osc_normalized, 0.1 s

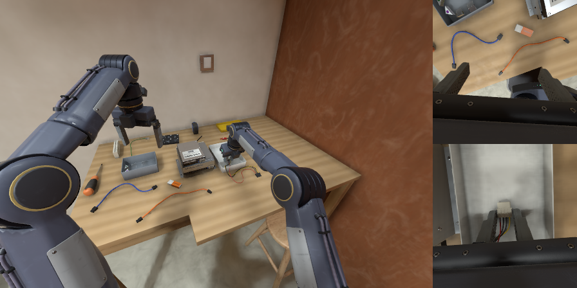R 691 27 20, 33 18 -93, 49 -87 0, 26. L 468 311 242, 0 0 -100, 0 -100 0, 110. Base. Camera 61 12 532, 82 10 -56, 12 -99 0

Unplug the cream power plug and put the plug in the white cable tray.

[0.000, 0.000, 0.000, 0.000, 0.000, 0.000, 0.20, 0.000, 0.000, 0.000, 0.000, 0.000, 0.000, -1.00, 0.000, 0.000, 0.000]
